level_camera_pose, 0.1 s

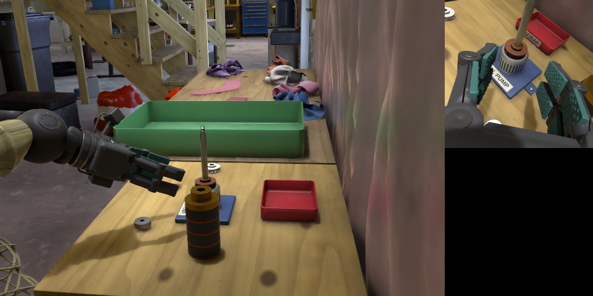R -119 316 777, 77 48 41, 47 0 -88, 62. Base. Camera 418, -1 33 95, 100 4 0
R470579444577548541547500412062 B500500500

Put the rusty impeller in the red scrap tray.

R478576450572556541550499413062
